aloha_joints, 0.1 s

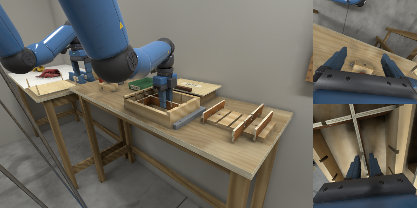R joints -12 15 80 0 -95 114, 519 -120 884, 0 0 -100, 98 -20 0, 25. L joints 18 11 104 0 -114 -18, 467 344 981, 0 0 -100, 0 100 0, 94. Torso joints 792. Base. Camera -67 -489 1172, 75 54 -38, 56 -83 -6
[0.320, 0.187, 1.812, 0.000, -1.998, -0.320, 1.00, -0.215, 0.262, 1.401, 0.001, -1.665, 1.985, 0.27, 0.792, 0.000, 0.000, 0.000]

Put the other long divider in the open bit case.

[0.321, 0.186, 1.814, 0.000, -1.999, -0.321, 1.00, -0.217, 0.261, 1.407, -0.002, -1.671, 1.987, 0.27, 0.792, 0.000, 0.000, 0.000]
